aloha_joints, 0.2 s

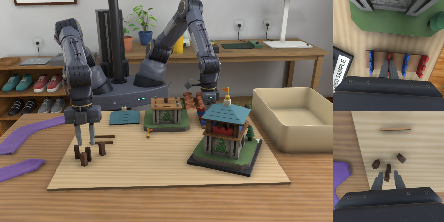R joints 0 57 -10 50 -13 67 16, 661 -282 83, 8 -2 -100, 30 95 0, 31. L joints -3 45 -9 84 -17 51 77, 545 243 36, 0 0 -100, -94 35 0, 5. Torso joints 490. Base. Camera 1653 -374 588, -86 33 -38, 37 93 -2
[-0.045, 0.786, -0.159, 1.462, -0.304, 0.894, 1.342, 0.05, 0.000, 0.989, -0.183, 0.869, -0.229, 1.177, 0.274, 0.28, 0.490, 0.000, 0.000, 0.000]

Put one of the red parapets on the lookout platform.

[-0.050, 0.773, -0.160, 1.461, -0.302, 0.908, 1.341, 0.00, 0.000, 0.988, -0.183, 0.870, -0.229, 1.177, 0.274, 0.28, 0.490, 0.000, 0.000, 0.000]
